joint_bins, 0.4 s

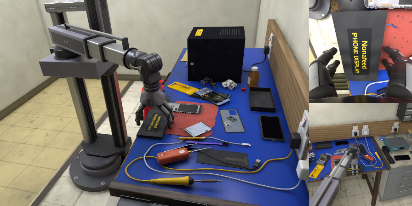R joints -58 95 132 0 -90 -32, 423 601 775, 0 0 -100, 0 100 0, 114, tips 18 -65 147, 18 65 146, -18 65 146, -18 -65 146. Torso joints 691. Camera 1207 865 1343, -82 -27 -50, -27 96 -8

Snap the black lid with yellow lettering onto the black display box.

128 128 128 128 128 128 165 128 131 128 128 118 128 128 119 128 128 138 128 128
